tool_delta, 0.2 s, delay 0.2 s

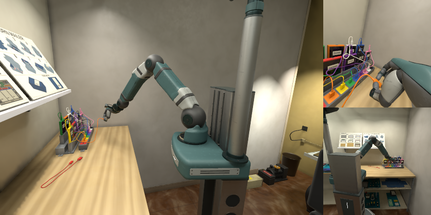R -409 334 1101, -50 87 -3, -43 -22 88, 1, tips 18 35 106, 18 58 108, 6 45 63. Base. Camera 501, 1 20 98, 100 -3 0

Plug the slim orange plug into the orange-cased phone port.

R440479508523463474499t500504498i501496498m500500500 B500500500
